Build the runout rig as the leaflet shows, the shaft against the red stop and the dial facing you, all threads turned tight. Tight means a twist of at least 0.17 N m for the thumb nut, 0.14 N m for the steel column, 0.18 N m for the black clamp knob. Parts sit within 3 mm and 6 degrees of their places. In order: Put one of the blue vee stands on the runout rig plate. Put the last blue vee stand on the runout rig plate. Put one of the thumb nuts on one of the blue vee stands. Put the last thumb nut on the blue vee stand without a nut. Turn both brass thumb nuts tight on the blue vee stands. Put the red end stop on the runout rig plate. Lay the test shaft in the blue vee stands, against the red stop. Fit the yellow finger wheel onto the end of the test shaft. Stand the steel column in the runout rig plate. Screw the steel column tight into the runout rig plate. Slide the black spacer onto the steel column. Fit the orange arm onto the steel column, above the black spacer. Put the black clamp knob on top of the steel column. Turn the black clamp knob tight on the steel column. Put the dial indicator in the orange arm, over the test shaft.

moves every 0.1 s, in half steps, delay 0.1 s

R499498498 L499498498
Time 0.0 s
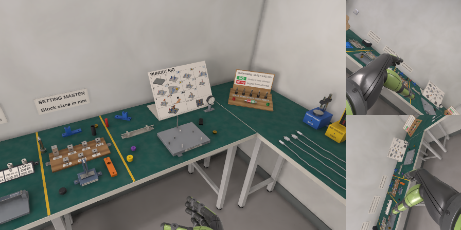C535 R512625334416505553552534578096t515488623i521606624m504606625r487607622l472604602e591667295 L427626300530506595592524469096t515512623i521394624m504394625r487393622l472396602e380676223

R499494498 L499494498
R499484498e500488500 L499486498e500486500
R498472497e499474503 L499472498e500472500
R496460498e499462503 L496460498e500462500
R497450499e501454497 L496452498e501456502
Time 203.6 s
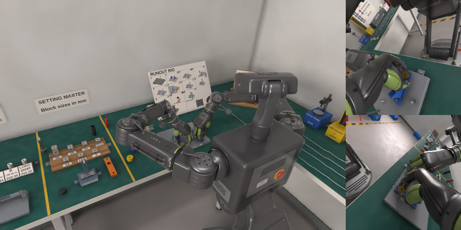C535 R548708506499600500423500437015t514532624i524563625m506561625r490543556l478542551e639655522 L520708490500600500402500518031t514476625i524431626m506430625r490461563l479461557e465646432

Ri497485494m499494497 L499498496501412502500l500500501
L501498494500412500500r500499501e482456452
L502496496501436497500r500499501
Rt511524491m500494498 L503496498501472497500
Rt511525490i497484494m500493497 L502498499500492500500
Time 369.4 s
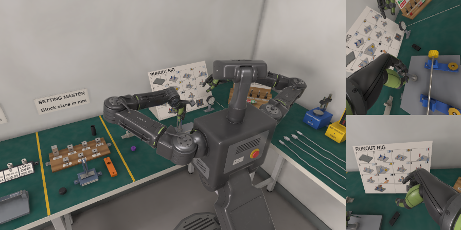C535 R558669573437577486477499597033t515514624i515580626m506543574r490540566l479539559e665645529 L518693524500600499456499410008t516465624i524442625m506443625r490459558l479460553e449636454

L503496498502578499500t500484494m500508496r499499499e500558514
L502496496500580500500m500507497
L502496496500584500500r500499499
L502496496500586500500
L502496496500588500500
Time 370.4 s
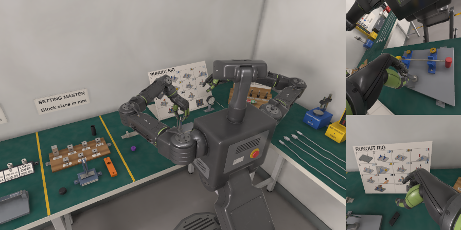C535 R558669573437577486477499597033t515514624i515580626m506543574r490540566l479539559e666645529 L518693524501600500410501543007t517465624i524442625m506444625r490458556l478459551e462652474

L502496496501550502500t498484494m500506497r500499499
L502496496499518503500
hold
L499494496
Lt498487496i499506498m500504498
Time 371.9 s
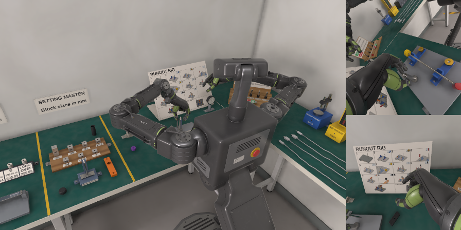C535 R558669573437577486477499597033t515514624i515580626m506543574r490540566l479539559e666644529 L518692524500600500403500477024t516473624i524434625m506435625r490459562l479460556e451648461

L501494497502416499500r500500502e491434468
L501498497502424499500r500500502l500500502
L499500496500426500500r500500502e504468495
L501498497500424500500r500500502e502510511
L500498500500420500500l500500501e505534526
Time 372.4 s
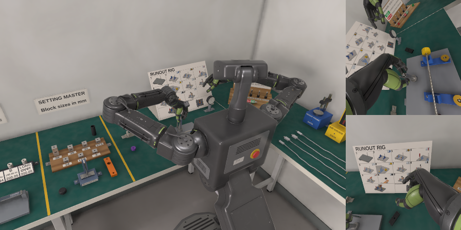C535 R559669573437577486477499597033t515514624i515580626m506543574r490540566l479539559e665645529 L518693524500600500441500419023t515472624i524434625m506434625r490460564l479461559e449635454

L497498499500414500500
L499498498500408500500
L499496498501406502500
L499498498501408502500e558482565
L497500499500440500500
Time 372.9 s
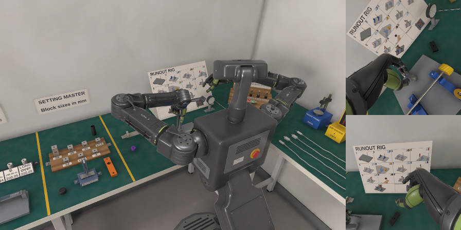C535 R558669573437577486477499597033t515514624i515580626m506543574r490540566l479539559e665645529 L518693524500600500526500403022t515472624i524434625m507435625r490460566l478461560e456637465

L499498498500478500500
hold
hold
hold
hold
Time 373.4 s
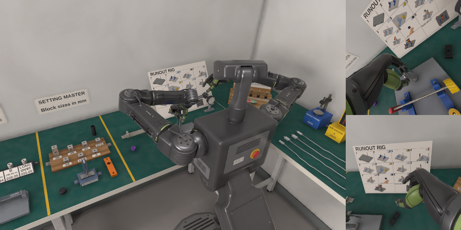C535 R558669573437577486477499597033t515514624i515580626m506543574r490540566l479539559e665645529 L518693524500600500551500414023t515472624i524434625m506435625r490460566l478461560e461635471

Lt500495500i500505500m500504500
hold
Lt500495500i500505500m500505500
Lt500495500i500505500m500505500
Lt500496500i500505500m500505500
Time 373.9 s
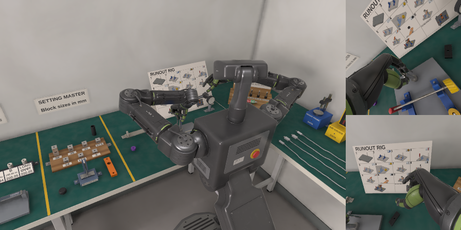C535 R558669573437577486477499597033t515514624i515580626m506543574r490540566l479539559e665645529 L518693524500600500550500414014t515467624i524439625m506438625r490460566l478461560e461635471

Lt499500500i500506500m500505500
Lt500495498i499502499m500502499
Lt501485495i498506497m499506497r500500498l501499498
Lt503475490i497509495m499509494r500500497
Lt503474489i497511495m499511494l501500497
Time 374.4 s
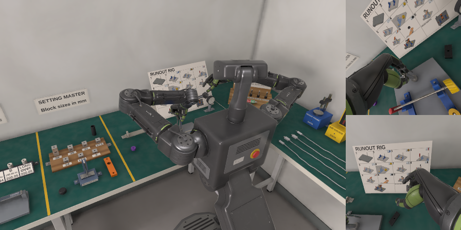C535 R558669573437577486477499597033t515514624i515580626m506543574r490540566l479539559e665645529 L518693524500600500550500414009t515466624i524442625m506442625r490460566l479461559e461635471

L498498497500516500500i498512496r500500497l501500497
L498498497500550500500r500500497
L499498498500576500500t502477491m500511495l500500498
L499498498502584499500i497512495r500500497l500500498e451514441
L499498498502584499500
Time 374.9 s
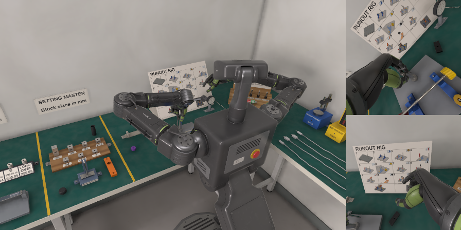C535 R558669573437577486477499597033t515514624i515580626m506543574r490540566l479539559e665645529 L518693524500600500519500402006t516463624i525443625m506442625r490460561l479461555e455637464

L502498499500586500500r500500497l500499498
L502498499500584500500
L502496499502582499500
L503496498502580499500t501476490r499499498l500499498
L503496498500580500500
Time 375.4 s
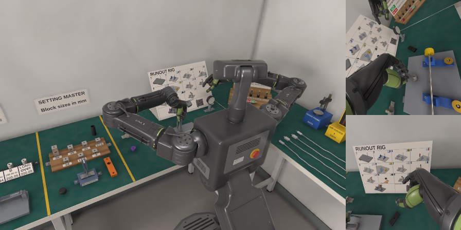C535 R558669573437577486477499597033t515514624i515580626m506543574r490540566l479539559e665645529 L518693524500600500443500417007t516464624i524443625m506442625r491460558l479460553e448642454

L503496498500582500500
L503496498500584500500r500498499l500499499
L503496498500586500500
L503496498500588500500e539520556
L503496498500588500500
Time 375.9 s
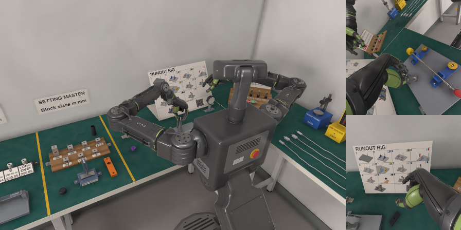C535 R558669573437577486477499597033t515514624i515580626m506543574r490540566l479539559e665645529 L518693524500600500402500481007t516464624i524443625m506442625r490458556l478458551e452651462

L503496498500588500500
Re498502501 L503496498500586500500e560498561
L505496497501586502500
L504496495499580503500
L502494496498548501500
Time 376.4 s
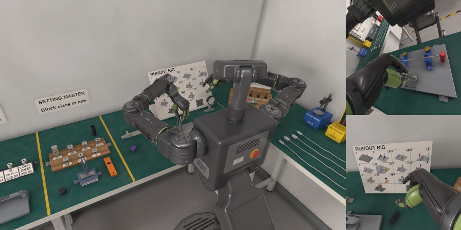C535 R558669573437577486477499597033t515514624i515580626m506543574r490540566l479539559e666645529 L518693524501600501418500558007t516464624i524443625m506443625r490457556l478458551e466653477

hold
L502496496501504502500
Lt499476490
hold
Lt499483494i498508497m500507497
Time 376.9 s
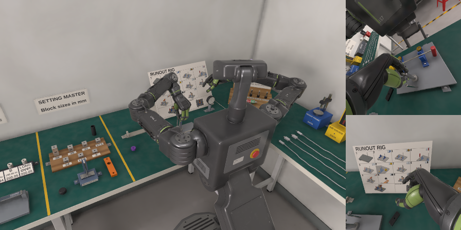C535 R558669573437577486477499597033t515514624i515580626m506543574r490540566l479539559e666645529 L518693524501600500432501574007t517464624i524442625m506443625r490457556l478458551e470653481

Lt500495498i499502499m500502499
Lt500501500i500499500m500499500
Lt500503500i500497500m500496500
L501496494t499505500i500495500m500494500
Lt498508500i500491500m500491500r500503503l500501501
L498498497t498508499i500493500r500502506l501502505
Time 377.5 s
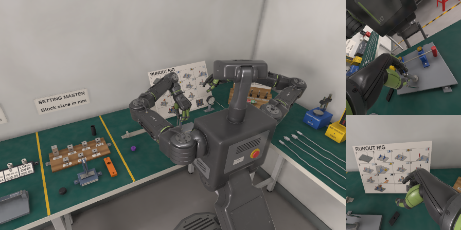C535 R559669573437577486477499597033t515514624i515580626m506543574r490540566l479539559e666645529 L519692524501600500433501574016t517469624i524438625m506438625r490457556l478458551e470652481

Lt498505500i500496500r500501505l500502504
Lt499501500r500500503l501502506
Lr500500502
L498498497500496500500r500500502l501500504
L497500495502482499500t500499500r500500502l500500502
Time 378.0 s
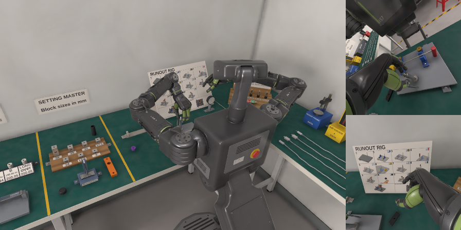C535 R558669573437577486477499597033t515514624i515580626m506543574r490540566l479539559e665645529 L519692524500600500432500574027t515475624i524432625m506433625r490460562l479461557e470652481

L497502495503468498500r500500502e471500478
L498502494507464496500r500500502l500500501
L498500494510462493500r500500502
L498500494513462491500
L498500494519462489500
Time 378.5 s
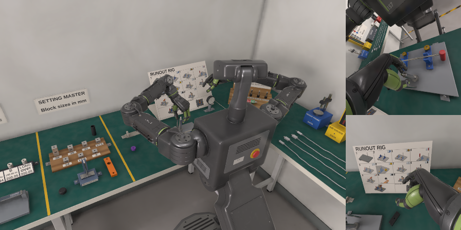C535 R558669573437577486476499597033t515514624i515580626m506543574r490540566l479539559e665645529 L518693524503600506413500549027t515474624i524432625m506432625r490460565l478461560e462654474

L497500492524462489500
L499502491527462490500
L499502491532462491500e456506433
L499502491536462493500
L501504490541462497500
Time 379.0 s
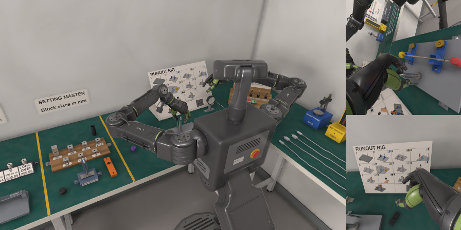C535 R558669573437577486476499597033t515514624i515580626m506543574r490540566l479539559e665645529 L518694524505594534401500515027t515474624i524432625m506432625r490460566l479461560e449657457

L503506491545464499500
L503504491543468500500e481500450
L504506492540472502500
L504504495534478501500
L502500496520488501500
